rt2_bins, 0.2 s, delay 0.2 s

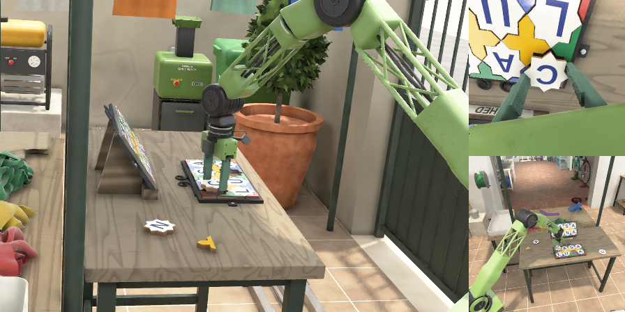R 947 -49 39, 1 0 -100, -96 29 0, 68. Base. Camera -202 1450 699, 56 -77 -29, -79 -61 9

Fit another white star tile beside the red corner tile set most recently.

0 128 128 125 128 128 128 117 128 128 128
